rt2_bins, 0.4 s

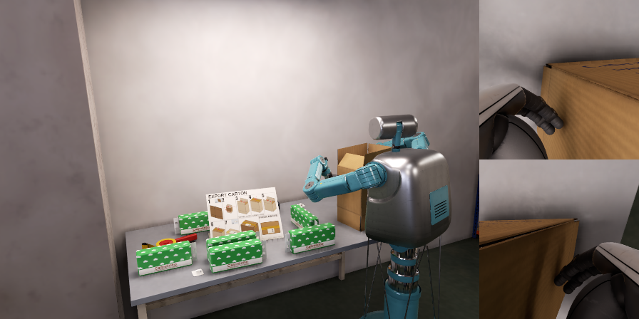R 387 -401 1020, -62 73 -28, 30 -11 -95, 71, tips 15 3 124, 21 88 125, 4 89 125. L 406 -61 1021, -69 -67 -27, -31 -7 95, 65, tips 4 -8 123, 19 -86 125, 4 -89 125. Base. Camera -745 1531 1607, 80 -57 -21, -59 -81 -5

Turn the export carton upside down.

0 128 128 127 128 129 128 58 128 127 128 129 132 128 128 131 128 128 128 127 128 129 127 74 128 128 128 128 128 128 128 128 128 128 128 128
